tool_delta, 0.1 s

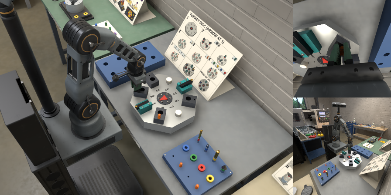R -33 1025 891, 1 100 0, -52 0 86, 12. Base. Camera 1153, 1 78 62, 100 -2 0

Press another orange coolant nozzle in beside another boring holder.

R500500508500500500488 B500500500
